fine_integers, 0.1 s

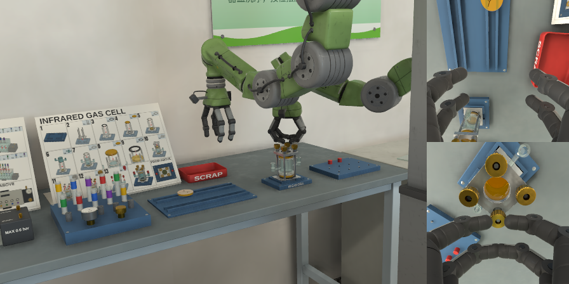R 515 -4 129, 10 -10 -99, 73 69 0, 12, tips 19 -13 132, 18 15 131, -18 5 130, -18 -5 130. L 561 232 179, 0 0 -100, 100 -1 0, 74, tips 19 45 146, 18 -45 147, -18 -45 146, -18 45 146. Base. Camera -702 881 467, 87 -44 -21, -46 -89 -5
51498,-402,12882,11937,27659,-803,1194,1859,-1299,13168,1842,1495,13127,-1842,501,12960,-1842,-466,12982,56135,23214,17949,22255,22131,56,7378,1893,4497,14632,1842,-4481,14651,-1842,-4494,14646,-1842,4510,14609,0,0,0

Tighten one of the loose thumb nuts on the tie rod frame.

51293,-621,12708,14443,26499,-995,0,1855,675,11698,1842,-1289,10993,-1842,-2004,10793,-1842,2107,10787,56156,23241,17935,22261,22136,63,7401,1891,4514,14631,1842,-4516,14651,-1842,-4530,14646,-1842,4565,14610,20,5,1
